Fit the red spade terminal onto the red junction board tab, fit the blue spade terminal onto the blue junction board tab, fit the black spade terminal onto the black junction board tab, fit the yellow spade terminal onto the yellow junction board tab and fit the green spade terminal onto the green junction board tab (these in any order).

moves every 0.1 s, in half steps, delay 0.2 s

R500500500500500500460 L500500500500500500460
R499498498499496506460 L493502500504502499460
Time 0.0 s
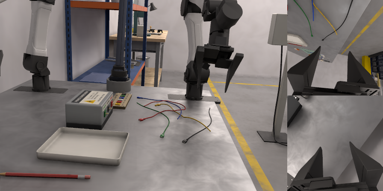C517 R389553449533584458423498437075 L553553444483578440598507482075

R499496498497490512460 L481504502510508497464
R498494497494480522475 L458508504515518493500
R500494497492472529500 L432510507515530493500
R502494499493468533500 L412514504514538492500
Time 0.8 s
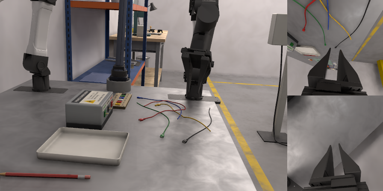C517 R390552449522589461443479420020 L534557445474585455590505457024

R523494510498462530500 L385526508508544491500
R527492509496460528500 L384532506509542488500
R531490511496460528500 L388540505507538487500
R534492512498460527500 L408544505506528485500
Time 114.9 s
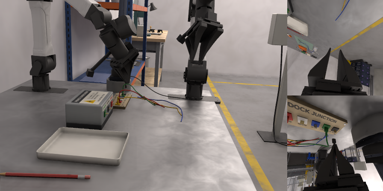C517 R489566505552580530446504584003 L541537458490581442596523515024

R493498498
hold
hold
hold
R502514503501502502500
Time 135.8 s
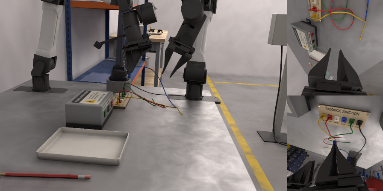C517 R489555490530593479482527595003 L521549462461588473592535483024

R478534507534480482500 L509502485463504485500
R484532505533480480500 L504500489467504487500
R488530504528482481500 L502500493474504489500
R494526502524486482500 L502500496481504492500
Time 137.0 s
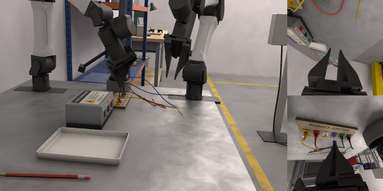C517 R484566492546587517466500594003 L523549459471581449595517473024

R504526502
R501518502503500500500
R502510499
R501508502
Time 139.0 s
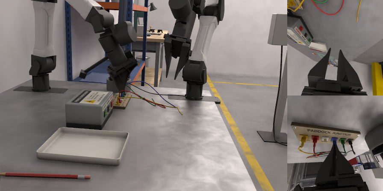C517 R484574492542589518466497594003 L523549459471581449595517473024

hold
R327620554
R344612549520502575500
R362600543518502567500
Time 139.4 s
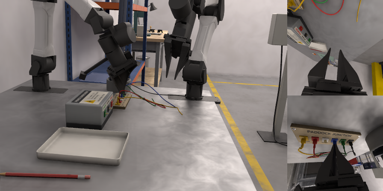C517 R484573492545588518466498594003 L523549459471581449595517473024

R380590534515504559500
R399578530513502550500
R423560518509502538500
R445546514506502528500
R469528509503500518500
R493506500501500504500
R514480492497500492500
R534458489494498482500
R537454486493498480500
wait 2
R518478491495500491500
R503496498499500498516
R500500497500500500500
hold
R506500495
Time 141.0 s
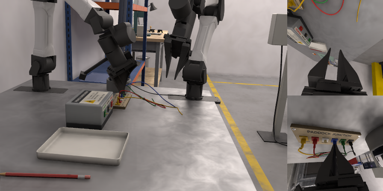C517 R485572492546587519466497594019 L523549459471581449595517473024

hold
hold
R500498493
R488486491500500503500
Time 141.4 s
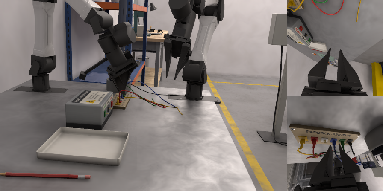C517 R485572492547586519466498594019 L523549459471581449595517473024

R473468485499500506500
R454438480498498504500
R442414477498496501500
R440404481498496494500
R447412483498500491500
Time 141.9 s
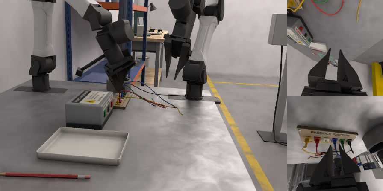C517 R480566490544588519466497594019 L523549459471581449595517473024

R460434490
R475456494499504496500
R488474497
hold
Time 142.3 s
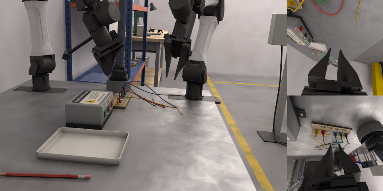C517 R471553487547587518465499594019 L523549459471581449595517473024

hold
hold
hold
hold
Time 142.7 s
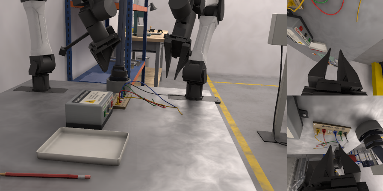C517 R470551487547587517466499594019 L523549459471581449595517473024

hold
hold
hold
hold
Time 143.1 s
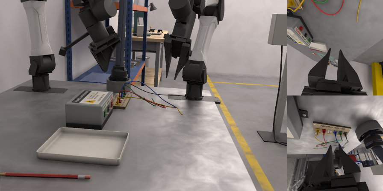C517 R470551487547587517466499594019 L523549459471581449595517473024

hold
hold
hold
hold
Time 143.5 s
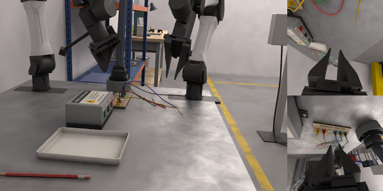C517 R470551487547587517466499594019 L523549459471581449595517473024

done
